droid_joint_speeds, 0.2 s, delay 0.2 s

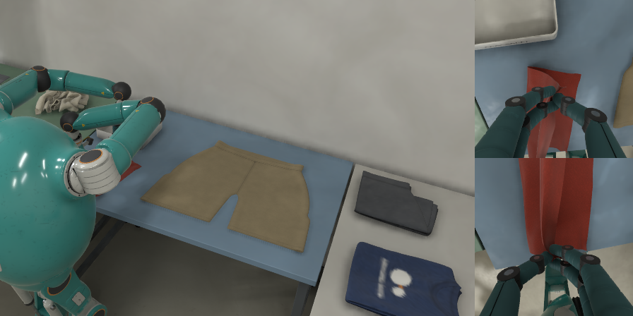R joints 105 15 -91 111 -93 72 26, 249 94 878, 1 0 -100, 2 -100 0, 0, tips 0 -11 145, 12 1 145, -12 -1 145. L joints 85 40 -72 90 -96 87 -23, 483 80 898, -1 0 -100, 1 -100 0, 0, tips 0 7 145, 12 -6 147, -12 2 144. Torso joints 479. Base. Camera -746 -1059 2093, 71 36 -60, 51 -85 9

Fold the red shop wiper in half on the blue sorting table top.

[0.00, 0.00, 0.00, 0.00, -0.01, 0.00, 0.00, 1.00, 0.000, 0.000, 0.000, 0.000, 0.000, 0.000, 0.000, 0.000, 0.000, 0.00, 0.00, 0.00, 0.00, 0.00, 0.00, 0.00, 1.00, 0.000, 0.000, 0.000, 0.000, 0.000, 0.000, 0.000, 0.000, 0.000, 0.000, 0.000, 0.000, 0.00]
